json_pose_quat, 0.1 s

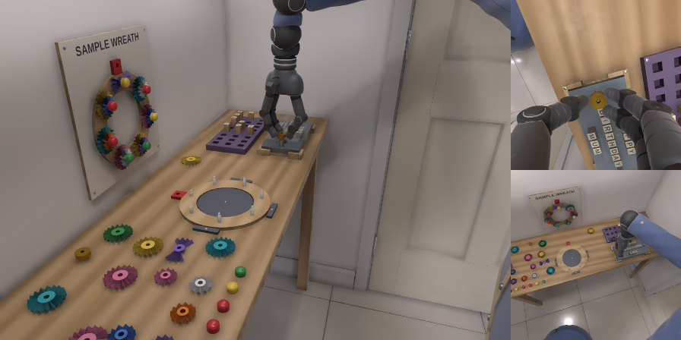R 754 -383 74, 0 0 -100, 100 -3 0, 22, tips 0 -22 176, 15 22 179, -15 21 178. Base. Camera 218 540 478, 51 -74 -45, -83 -56 0
{"arm": {"position": [0.754, -0.383, 0.074], "rotation": [0.001, 0.719, 0.695, -0.002], "gripper": 0.022, "thumb": [0.000, -0.022, 0.176], "index": [0.015, 0.022, 0.179], "middle": [-0.015, 0.021, 0.178]}, "base": [0.000, 0.000, 0.000]}

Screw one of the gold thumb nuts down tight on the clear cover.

{"arm": {"position": [0.755, -0.384, 0.074], "rotation": [0.001, 0.568, 0.823, -0.002], "gripper": 0.029, "thumb": [0.000, -0.025, 0.176], "index": [0.015, 0.026, 0.178], "middle": [-0.015, 0.025, 0.178]}}
